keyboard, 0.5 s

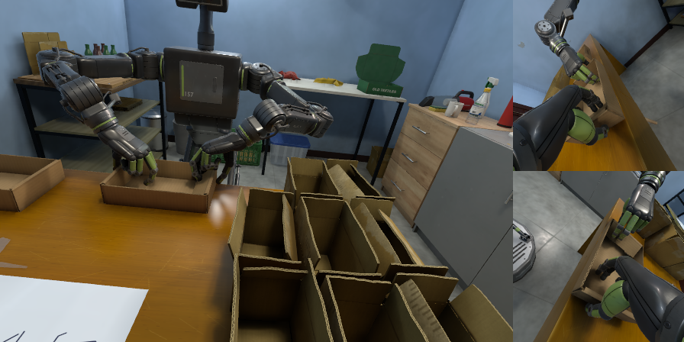R -282 363 603, -8 100 -1, 100 8 -5, 60, tips 15 10 124, 24 88 126, 6 83 125, -10 40 66, -21 39 60. L -83 347 607, -16 97 -21, 98 17 4, 36, tips 16 -25 123, 24 -76 125, 6 -75 125, -10 -40 63, -21 -39 57. Base. Camera 384, 5 46 89, 99 -11 0

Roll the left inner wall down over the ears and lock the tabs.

R> x1 index 0 -4 0 L> d4 f13 s2 k3 e2 l12 x11 thumb 0 -4 0 index 1 4 1 middle 0 5 0 ring 0 -1 -1
